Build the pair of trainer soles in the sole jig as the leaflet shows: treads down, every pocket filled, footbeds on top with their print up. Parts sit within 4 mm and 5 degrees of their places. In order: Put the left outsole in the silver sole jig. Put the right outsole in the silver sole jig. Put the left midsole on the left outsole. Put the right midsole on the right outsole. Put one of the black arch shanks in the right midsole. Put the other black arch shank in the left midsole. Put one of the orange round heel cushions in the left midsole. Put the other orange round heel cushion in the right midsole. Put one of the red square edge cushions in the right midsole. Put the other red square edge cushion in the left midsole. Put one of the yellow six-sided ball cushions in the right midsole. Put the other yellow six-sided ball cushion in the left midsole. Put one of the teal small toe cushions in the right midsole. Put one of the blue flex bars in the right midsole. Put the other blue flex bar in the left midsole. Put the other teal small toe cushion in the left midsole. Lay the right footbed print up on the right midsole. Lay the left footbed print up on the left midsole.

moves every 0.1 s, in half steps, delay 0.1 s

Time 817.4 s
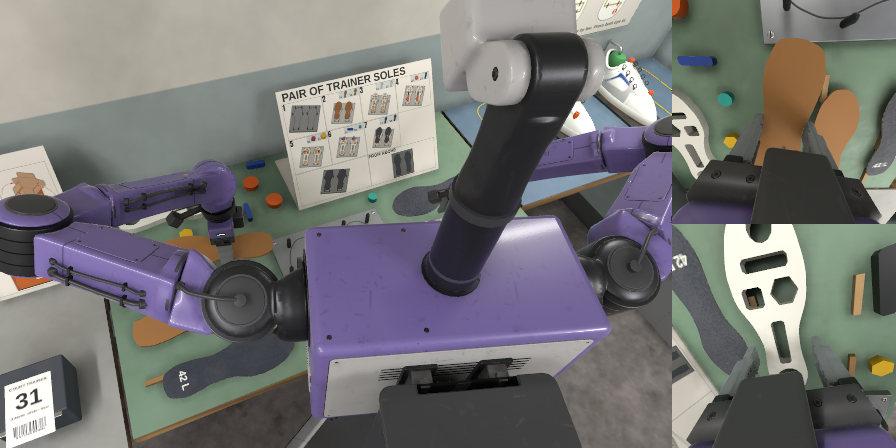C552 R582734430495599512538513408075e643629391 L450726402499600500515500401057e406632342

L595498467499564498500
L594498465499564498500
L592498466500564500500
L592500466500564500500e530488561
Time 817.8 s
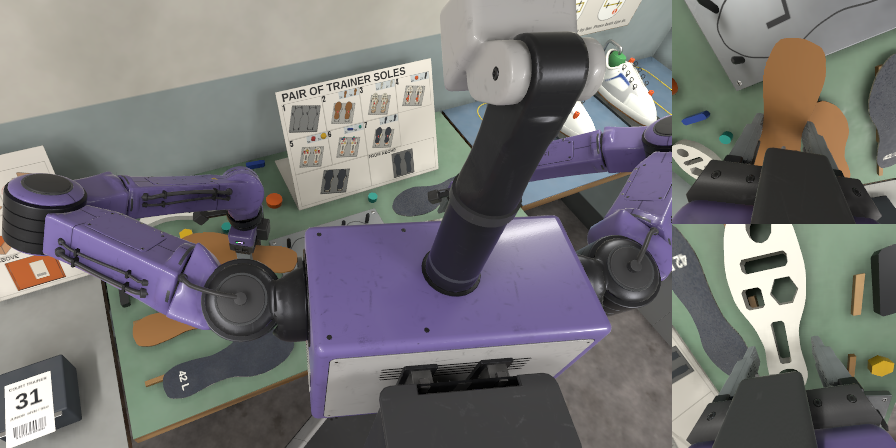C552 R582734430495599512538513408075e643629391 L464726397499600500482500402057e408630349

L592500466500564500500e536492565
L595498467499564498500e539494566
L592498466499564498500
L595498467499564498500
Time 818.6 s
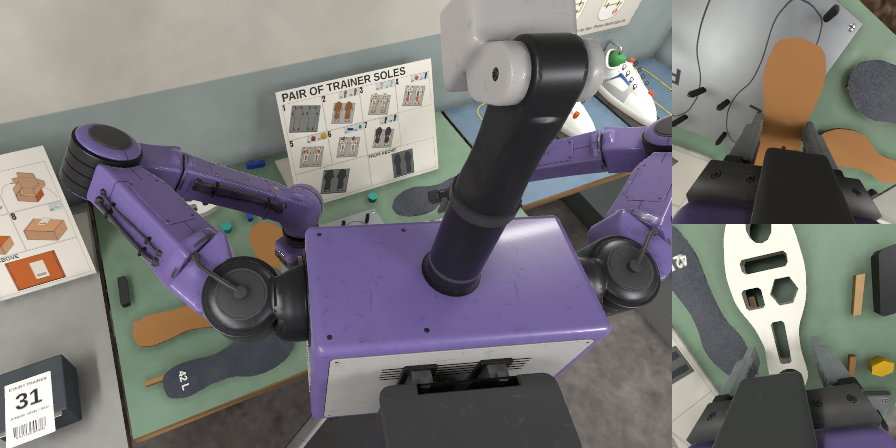C552 R582734430495599512538513408075e643629391 L492726388500600500424500435057e421627370

L573506472500550500500
L554510479499538498500
L536514487499526498500
L521518493
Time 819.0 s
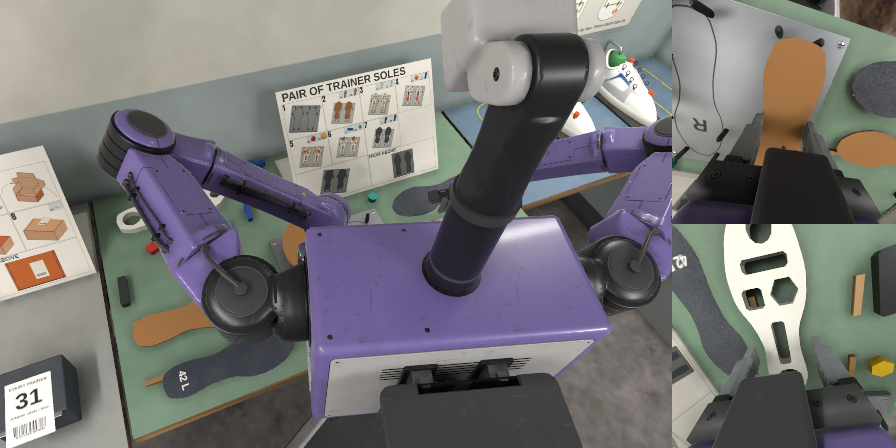C552 R582734430495599512538513408075e643629391 L502727384499600500411499455056e431628379

L509518496
L502516499
hold
L500506500
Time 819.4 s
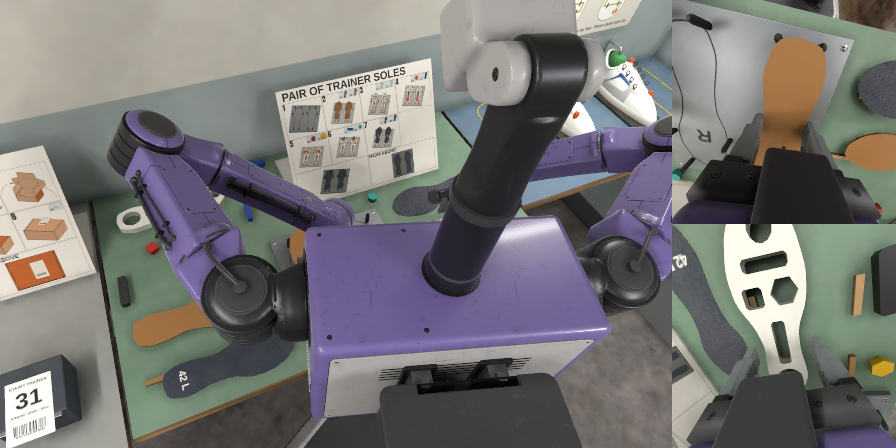C552 R582734430495599512538513408075e643629391 L504730383500600500408500460056e433630382

hold
hold
hold
L500502500
L499506498503500501500
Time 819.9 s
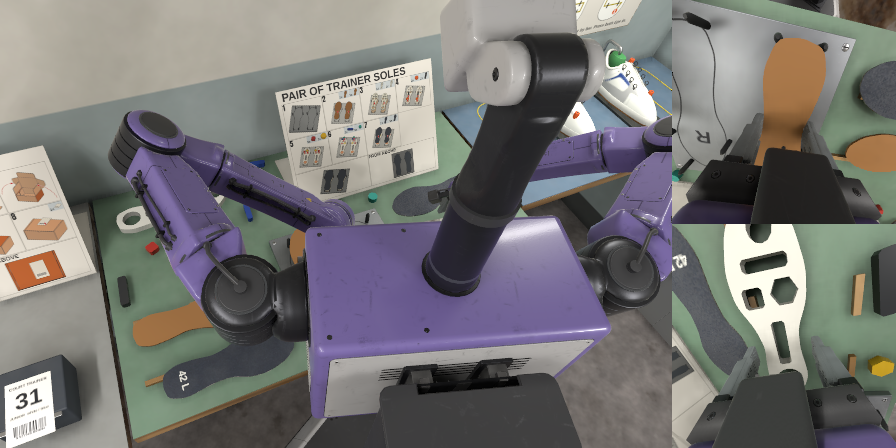C552 R582734430495599512538513408075e643629391 L504731383500600500408500460056e433630382

L497516499
L499524498
L500530500
L500534500e507530506
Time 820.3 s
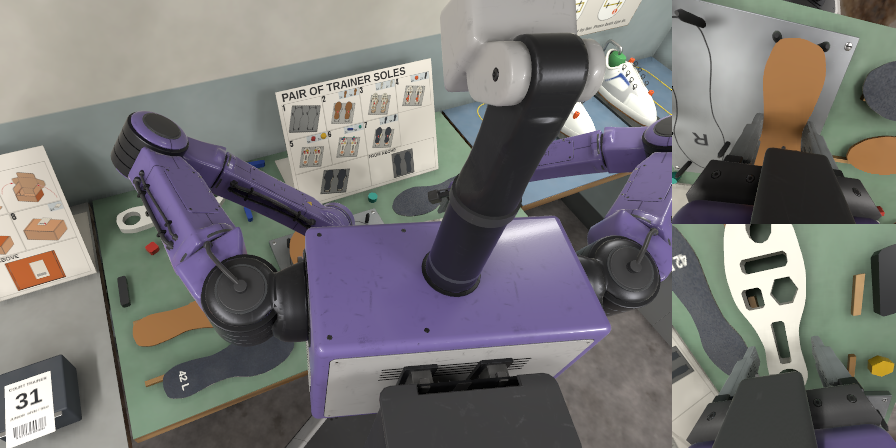C552 R582734430495599512538513408075e643629391 L504733383500600501408500460056e434631382

L500536500
L499534498
L500528500
L500518500500500500512
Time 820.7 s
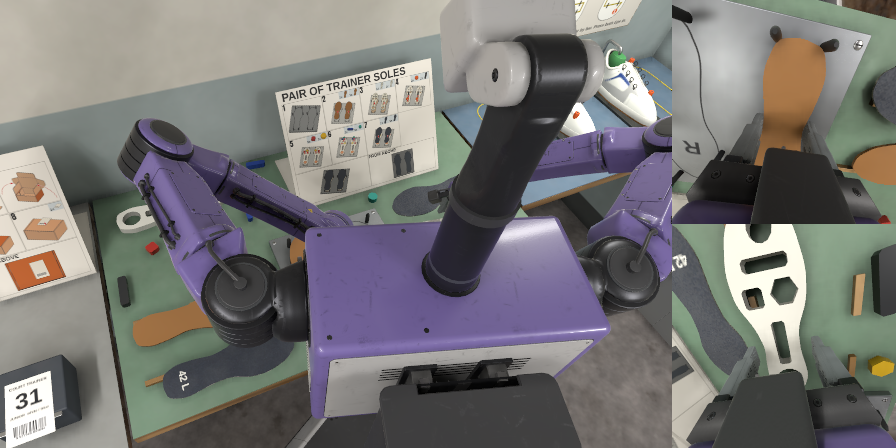C552 R582734430495599512538513408075e643629391 L504738383500600501408500460057e435635383

L500510500
hold
hold
hold
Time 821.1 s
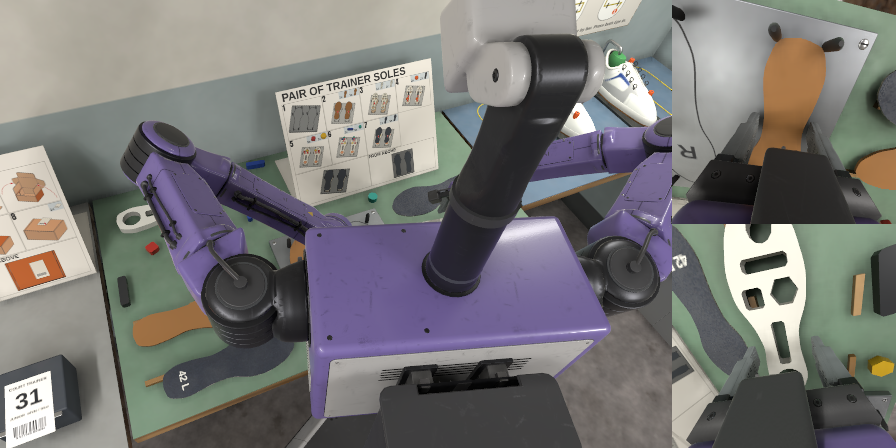C552 R582734430495599512538513408075e643629391 L504740383500600501408500460069e436637384

hold
L500486500
L500472500
L498448501
L494432500500498500500e482456482
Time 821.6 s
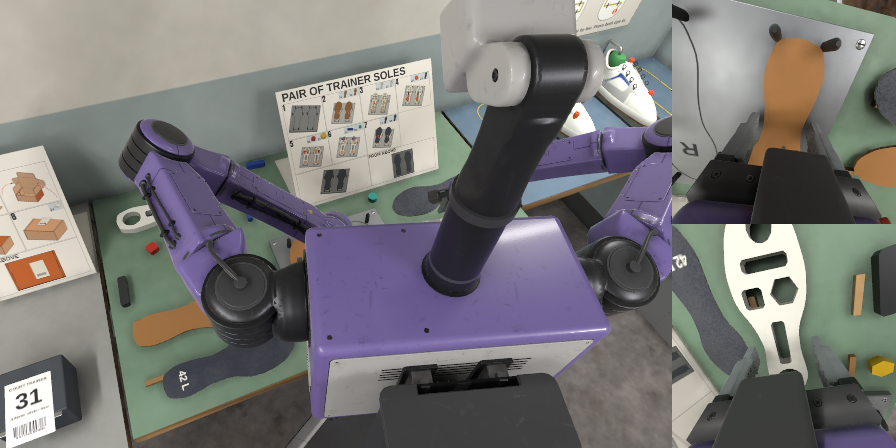C552 R582734430495599512538513408075e643629391 L504738383500600501408500460069e435636384

L480432504500490500500
L464444508499480498500
L441466514501468497500
L422482520501458497507
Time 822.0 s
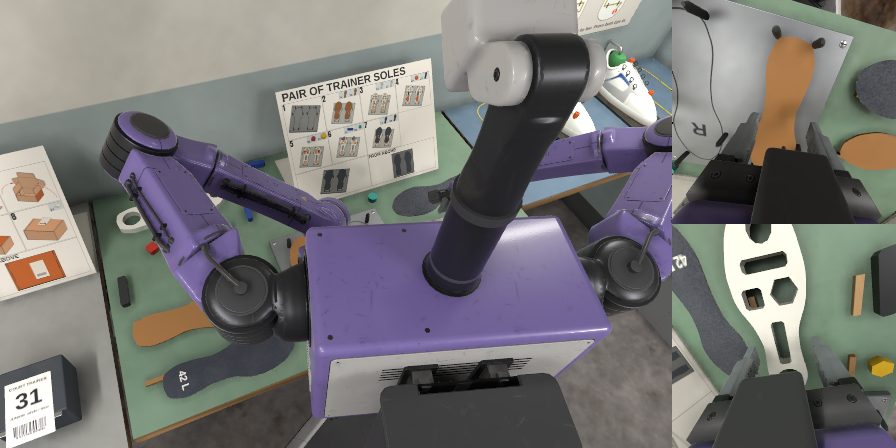C552 R582734430495599512538513408075e643629391 L501728384500600501411501455069e431629380

L408492523501452497500e417500415
L402498526501448497500e415508405
L402500524501446497500
L401500522503446497500
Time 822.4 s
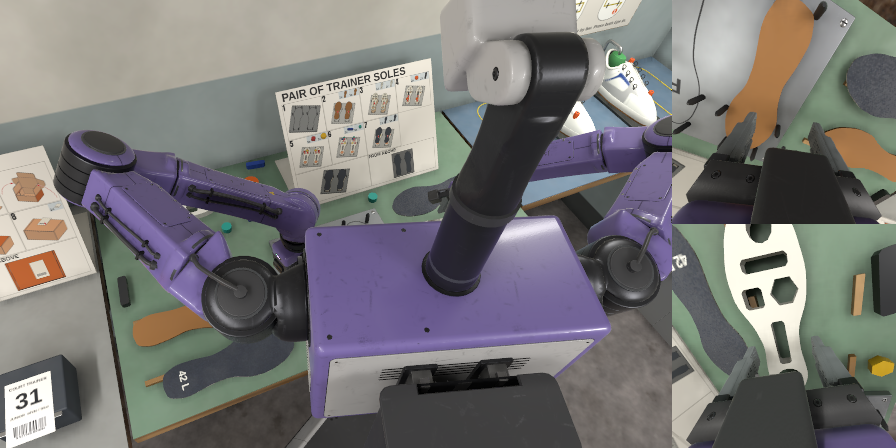C552 R582734430495599512538513408075e643629391 L488727387502600502424503435076e419628368

L403500517504446498500
L402500510504446498500
L406500503504446498500
L407500495504446498500
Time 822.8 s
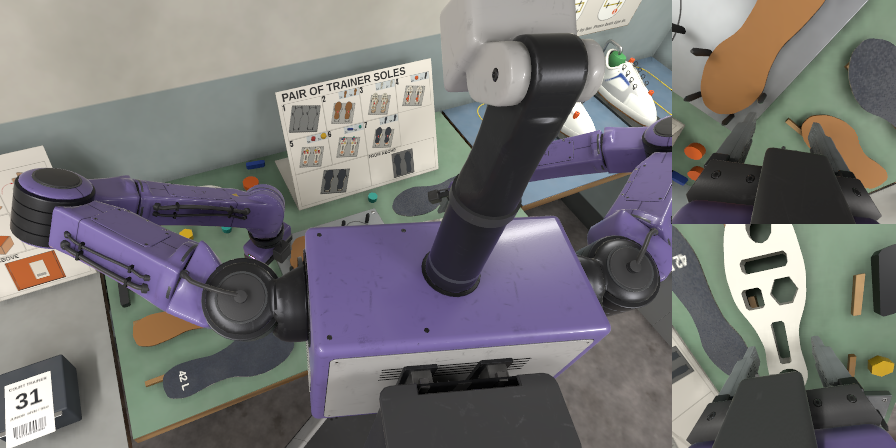C552 R582734430495599512538513408075e643629391 L473727390503600504446505416076e409631352

L410500486504446498500
L410500477504446500500
L413502467503446501500
L413502458503446501500e504586338
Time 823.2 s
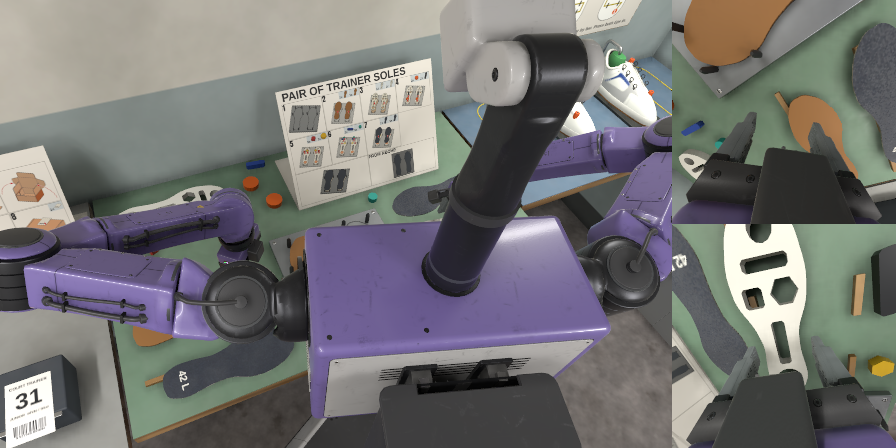C552 R582734430495599512538513408075e643629391 L459727388502600507472507404076e403637332

L416500450503448501500
L418500443504446500500
L417500437503446503500
L416500433503446503500
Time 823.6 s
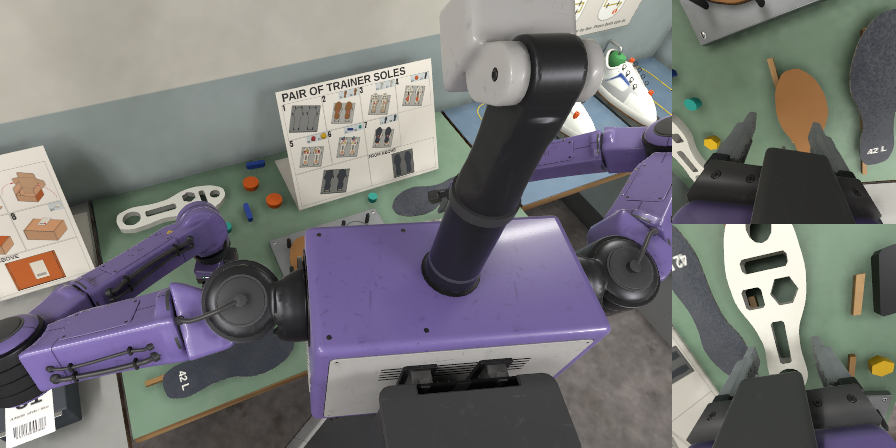C552 R582734430495599512538513408075e643629391 L447727381501600510499510400076e405651307

L416502433503446503500
L418506434503448503500e573526383
L430518442503454503500e565520408
L443534452502464504500e551516435
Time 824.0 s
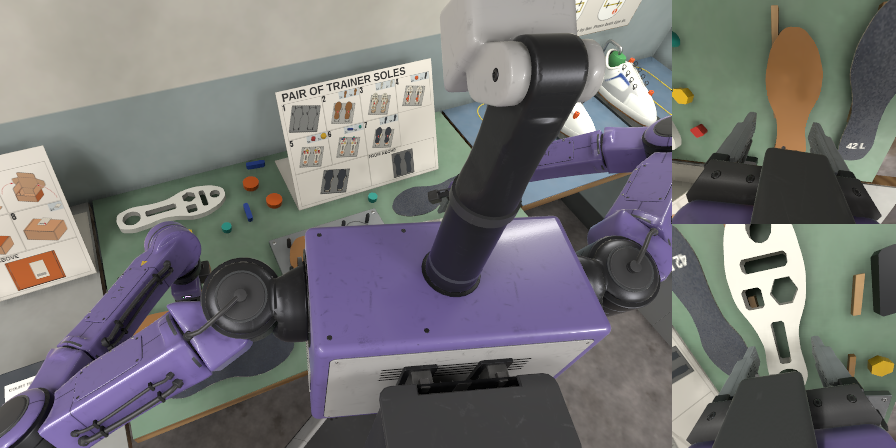C552 R582734430495599512538513408075e643629391 L435727371498599511526512404076e416657286

L461542469501476502500
L477544481
L489538489
L496530495
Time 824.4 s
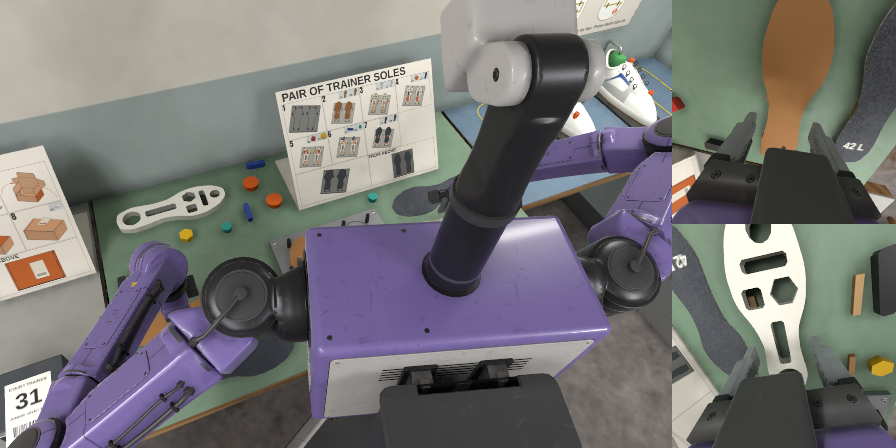C552 R582734430495599512538513408075e643629391 L429733366496599512539512409076e422659278

L499520498
L500512500
L500506500
L500504500500498500500
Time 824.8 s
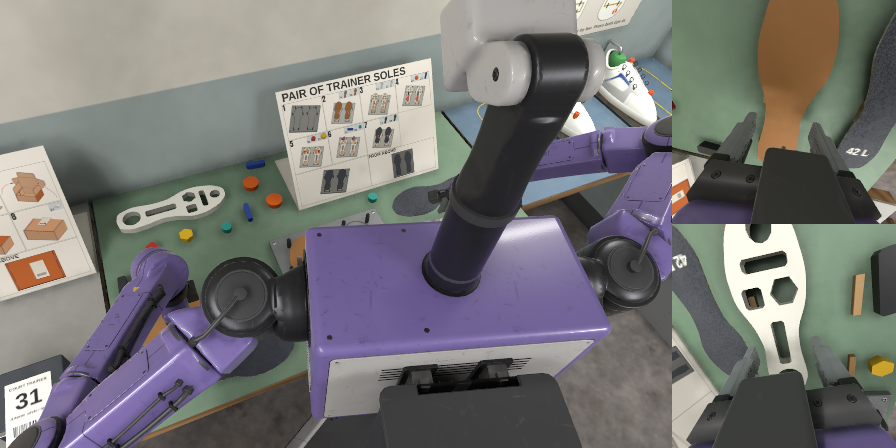C552 R582734430495599512538513408075e643629391 L429736365495599511539512409076e422660278

hold
L500500500
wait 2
L498506501
L499514503
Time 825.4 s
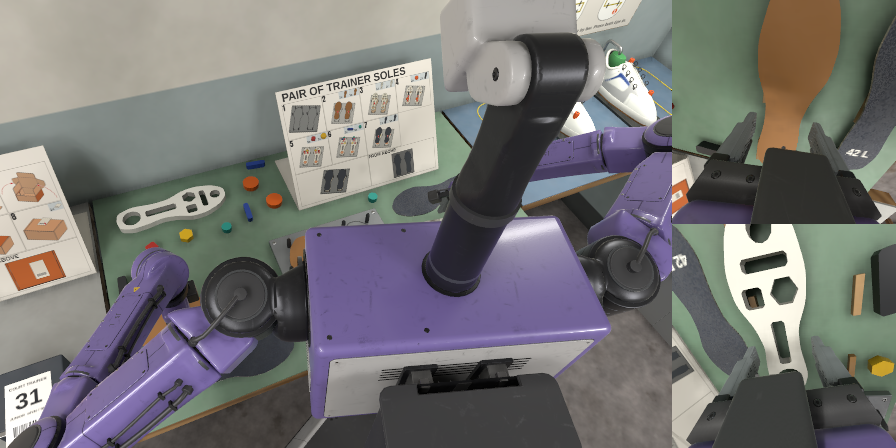C552 R582734430495599512538513408075e643629391 L428737365495599511540512409076e422660279

L499522503
L499526503e499510507
L499524503
L499516503
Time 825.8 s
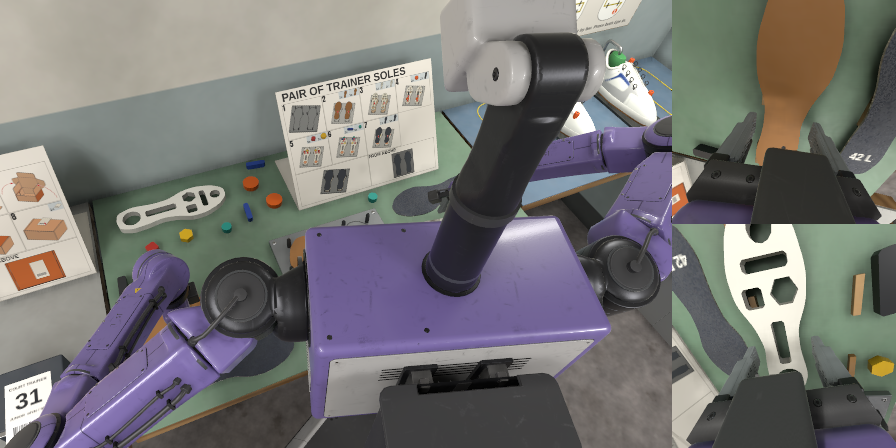C552 R582734430495599512538513408075e643629391 L428739366495599511540512409076e421660280

L500510500
hold
L500502500
L500500500500500500460
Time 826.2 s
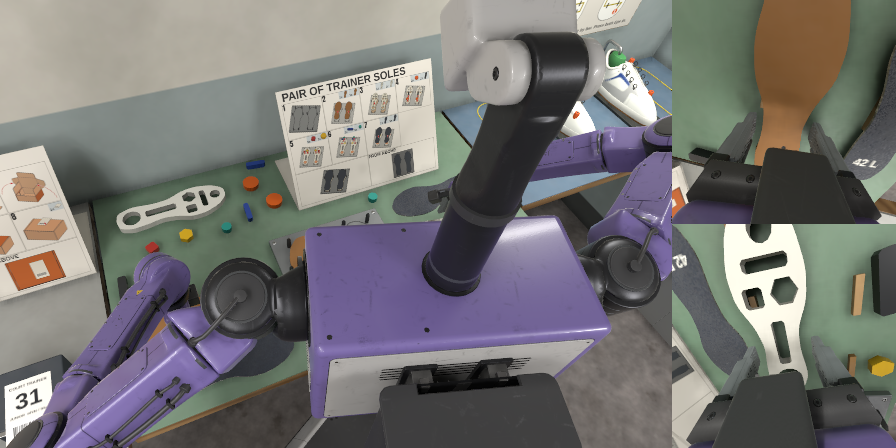C552 R582734430495599512538513408075e643629391 L428742366495599511540512409076e421661280

L500500500500500500460
L500500500500500500460
L500500500500500500490
L500500500500500500490
L500500500500500500490
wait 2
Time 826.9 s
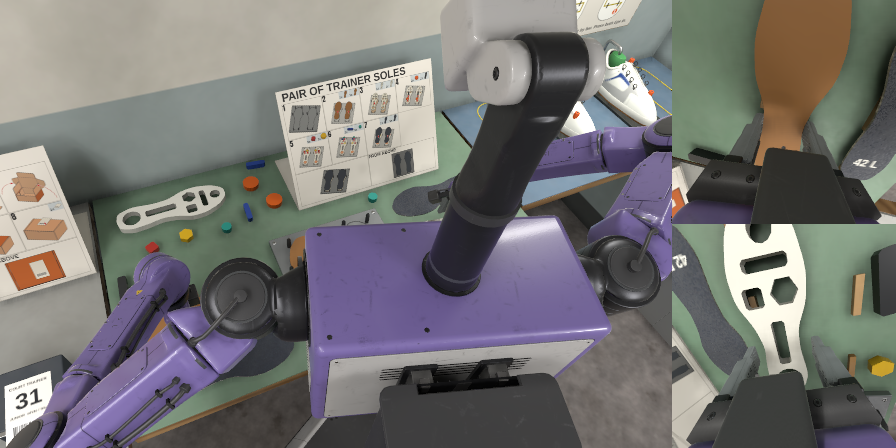C552 R582734430495599512538513408075e643629391 L428742366495599511540512409057e421661280

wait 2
L500488500
L500470500
L503442501e505490487
L507420506500498500500e502486490
L518414518500492500500e489486509
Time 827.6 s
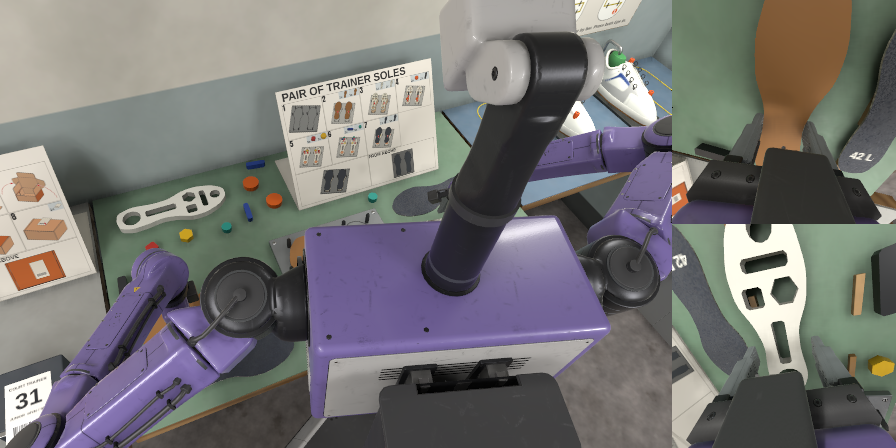C552 R582734430495599512538513408075e643629391 L428737366495599512540512409057e421660279

L534422534498484501500e468488537
L554446556497474499500e439480586
L573470576497464499500e417470632
L591486588497456497500
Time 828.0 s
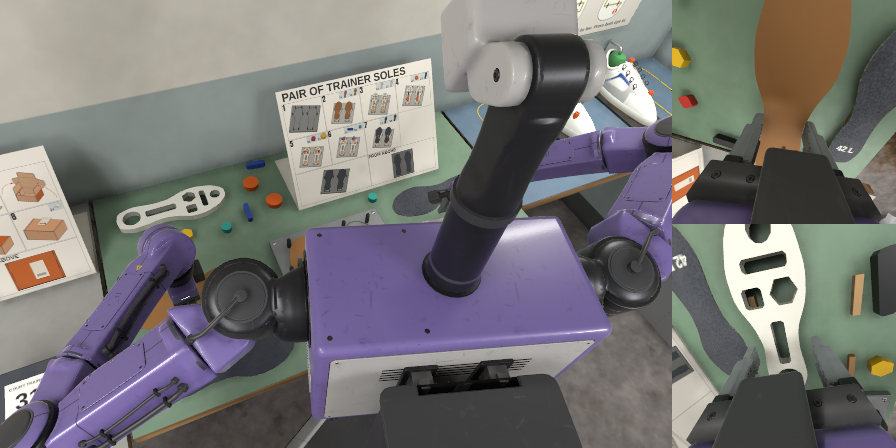C552 R582734430495599512538513408075e643629391 L433726371494599510548512413057e418658283

L603494591497452497500
L611496584497448497500
L616498575497446497500
L621498562498446496500
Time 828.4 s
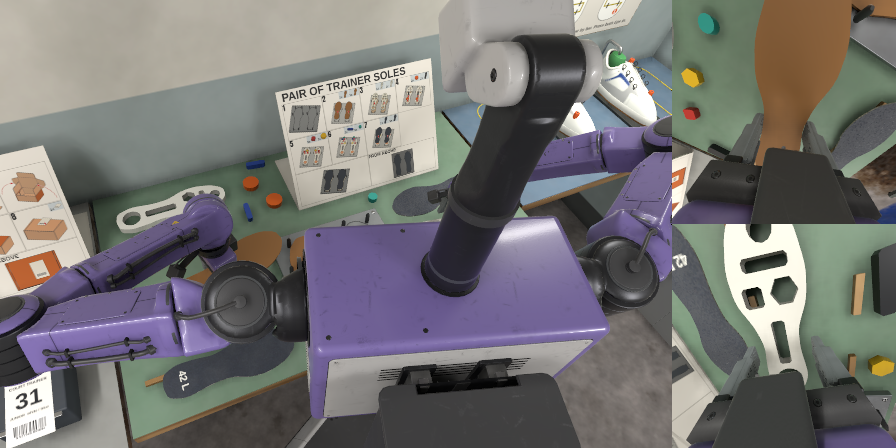C552 R582734430495599512538513408075e643629391 L448725385493600507568510427057e404648313

L626500552498446496500
L634500540498446494500
L638500529498446494500e582444670
L642500519500446494500
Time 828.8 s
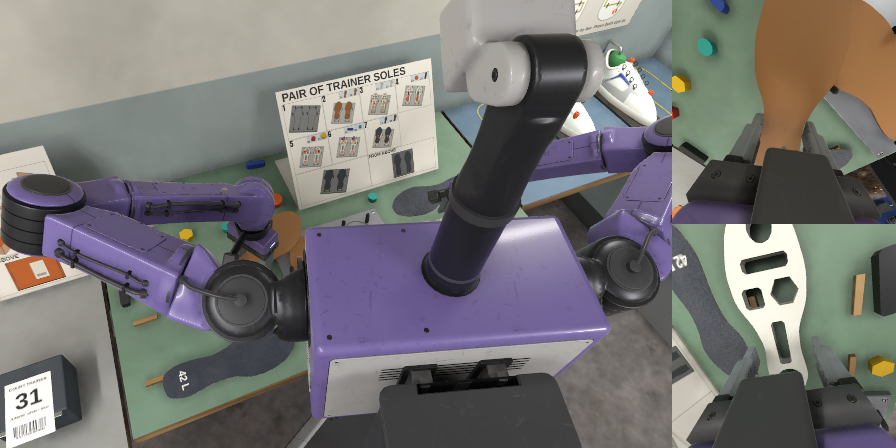C552 R582734430495599512538513408075e643629391 L466725393492600504586509449057e408630348

L644498512500446494500
L646500506500446494500e603484617
L647498504499446492500e609490604
L647500504499446492500e610496593
